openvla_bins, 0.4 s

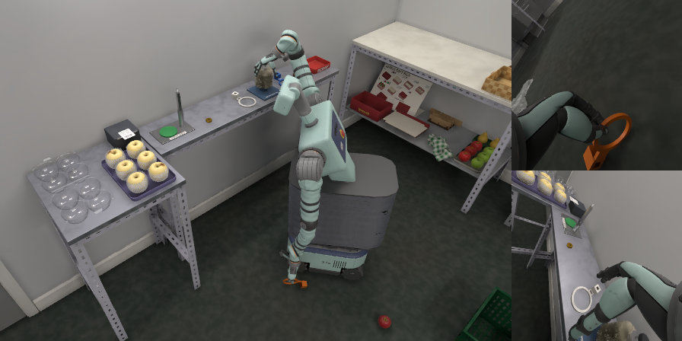R 51 -465 1837, -1 74 67, -99 -12 12, 81, tips 13 -10 103, 18 89 104, 3 90 105. L 194 605 2108, 0 56 83, 8 -83 56, 1, tips 13 -32 104, 16 -47 105, 3 -46 106. Base. Camera 1947, 1 -74 -67

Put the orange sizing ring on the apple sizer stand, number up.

128 128 128 128 128 128 255 128 128 128 128 128 128 128 128 128 129 113 116 128 130 129 0 128 128 128 128 128 128 128 128 128 128 128 128
